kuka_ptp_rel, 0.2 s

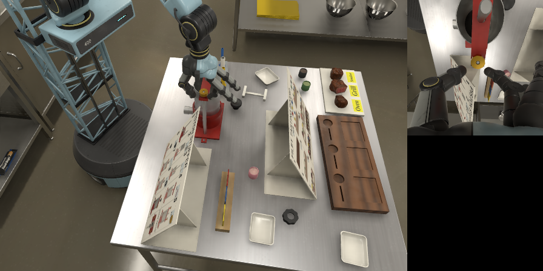R joints 5 32 2 103 -1 45 -27, 714 -40 277, 0 0 -100, 91 42 0, 39, tips 0 -32 176, 30 124 157, 0 31 178, -30 121 160. Torso joints 566. Base. Camera 1126 -638 1024, -33 48 -81, 84 54 -2

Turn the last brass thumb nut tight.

PTP_REL {A1 -1.90, A2 0.14, A3 0.12, A4 -0.39, A5 -0.03, A6 0.24, A7 2.02}
GRIP(37.2)
